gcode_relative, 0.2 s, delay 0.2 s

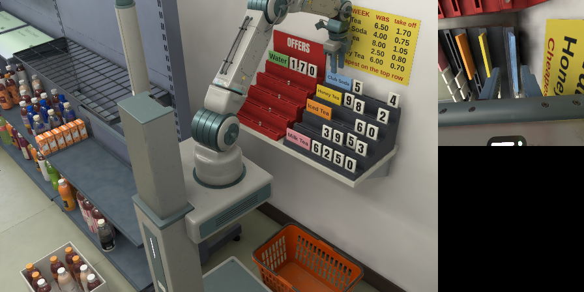R 676 69 258, 10 0 -100, 99 8 10, 33. Base. Camera -550 -885 1016, 46 67 -58, 79 -61 -7

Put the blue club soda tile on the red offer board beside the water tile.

G91 G1 X0.0 Y-0.1 Z-0.5
